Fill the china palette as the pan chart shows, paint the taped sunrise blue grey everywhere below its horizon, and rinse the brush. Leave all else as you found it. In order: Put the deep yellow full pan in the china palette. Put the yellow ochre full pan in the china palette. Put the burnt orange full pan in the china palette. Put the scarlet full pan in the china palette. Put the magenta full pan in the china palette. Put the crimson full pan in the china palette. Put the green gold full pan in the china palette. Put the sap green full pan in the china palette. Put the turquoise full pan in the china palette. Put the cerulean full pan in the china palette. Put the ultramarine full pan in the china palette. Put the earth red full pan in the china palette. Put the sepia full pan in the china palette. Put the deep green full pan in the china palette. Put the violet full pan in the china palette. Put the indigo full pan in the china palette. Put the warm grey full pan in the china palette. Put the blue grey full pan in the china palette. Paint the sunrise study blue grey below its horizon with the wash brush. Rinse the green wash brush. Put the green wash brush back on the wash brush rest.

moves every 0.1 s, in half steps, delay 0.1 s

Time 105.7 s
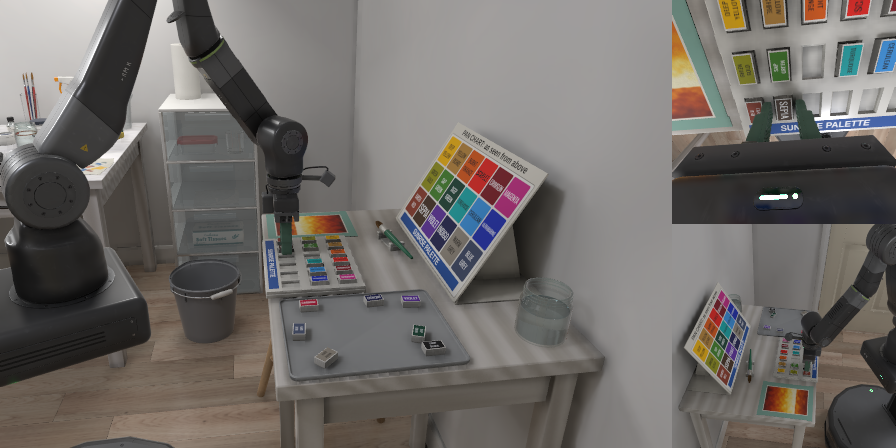C522 R476618499500600501515501401025e431479488

R498496498
R498482498500498500500
R503466492500494500503
R522458471500482500500
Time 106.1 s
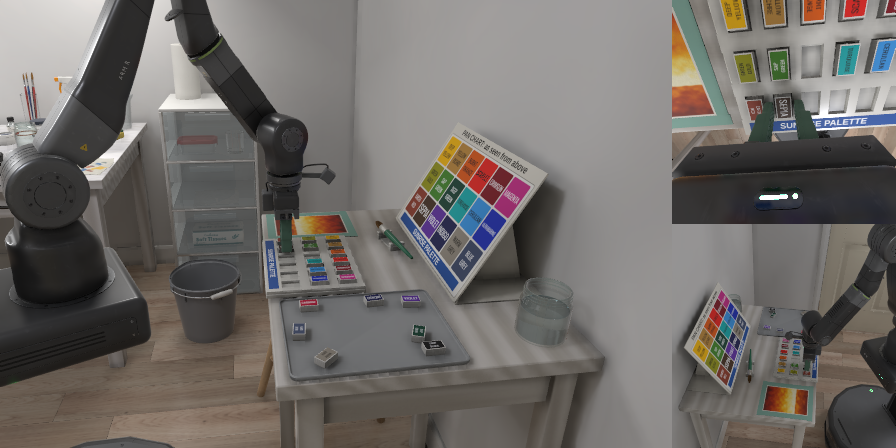C522 R476615499500600501517501402025e429477486

R542460445500470500500
R559474425500464500500
R564490416498462500500
R568498412498462500500
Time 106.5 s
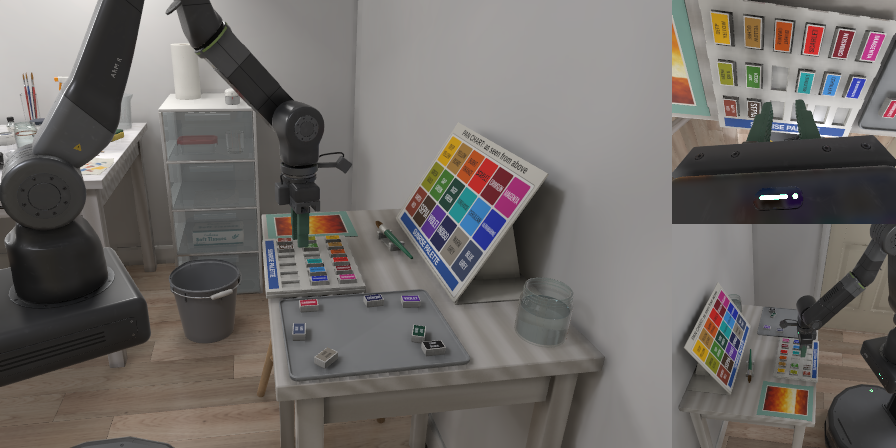C522 R487609484500600501541501409028e433476477

R568500412498462500500
R568500414500462498500
R566500414500460498500
R568498414498460500500
